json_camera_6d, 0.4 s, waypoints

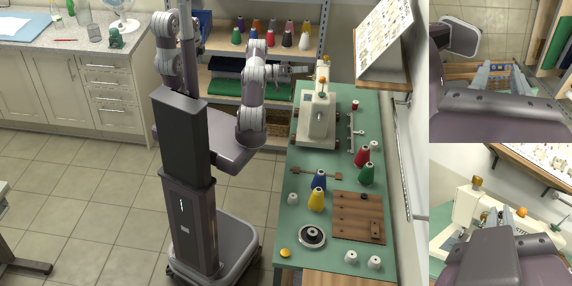R 431 -349 2043, 99 -4 -10, -9 10 -99, 14. L -82 -372 2043, 9 64 76, 36 -73 58, 44. Base. Camera 1418, -4 -74 -67
{"right": {"position": [0.431, -0.349, 2.043], "rotation": [-0.050, -0.994, -0.094, -0.093, 0.098, -0.991], "gripper": 0.014}, "left": {"position": [-0.082, -0.372, 2.043], "rotation": [-0.929, -0.220, 0.297, 0.359, -0.733, 0.579], "gripper": 0.044}, "base": [0.000, 0.000, 0.000]}

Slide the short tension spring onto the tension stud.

{"right": {"position": [0.400, -0.343, 2.103], "rotation": [-0.125, -0.990, 0.065, -0.170, -0.043, -0.984], "gripper": 0.000}, "left": {"position": [-0.082, -0.371, 2.042], "rotation": [-0.929, -0.220, 0.298, 0.359, -0.733, 0.578], "gripper": 0.044}, "base": [0.000, 0.001, 0.000]}
